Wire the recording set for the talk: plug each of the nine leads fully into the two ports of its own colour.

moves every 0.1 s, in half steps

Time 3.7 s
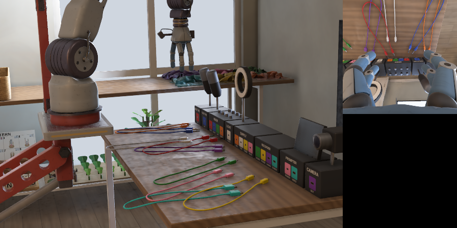C511 R509563781500600499474501597102t518440647i518559647m482559647r482441647e456448722

R500570530500512500500t500505500i500489500m500489500r500511500
R500568530502510500500t500506500i500489500m500489500r500511500
R500570528502510500500t500507500i500489500m500489500r500511500
R500568528502512498500t500508500i500489500m500489500r500511500
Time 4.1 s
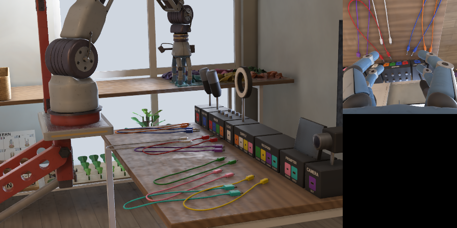C511 R509578787499600499482501598082t518448647i518546647m482546647r482454647e461455731

R500570530500512498500t500508500i500489500m500489500r500511500
R498568530500510500500t500508500i500488500m500488500r500512500
R500570530500510500500t500509500i500488500m500488500r500512500
R500568528502512500500t500508500i500488500m500488500r500512500
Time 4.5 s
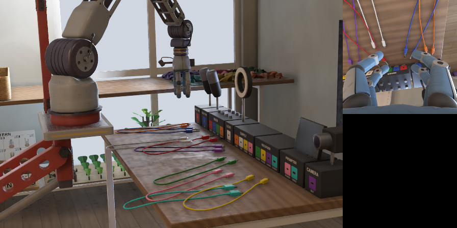C511 R509592792500600499490501599059t518458647i518533647m482533647r482467647e466463740

R500570528502512500500t500509500i500488500m500488500r500512500
R500570526502512500500t500510500i500494500m500494500r500506500
R500572524500510498500t500511500i500494500m500494500r500506500
R501572518500508498500t500511500
